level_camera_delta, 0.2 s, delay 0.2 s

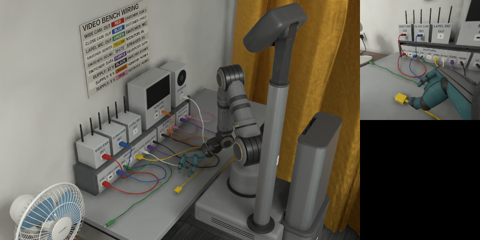R 19 1112 1414, -36 73 -58, -85 0 53, 18, tips 13 18 104, 13 61 105, 5 37 62. Base. Camera 1174, 0 52 85, 100 0 0

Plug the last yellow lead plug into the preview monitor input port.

R499506498500500500499t500500500i500500500m500500500 B500500500
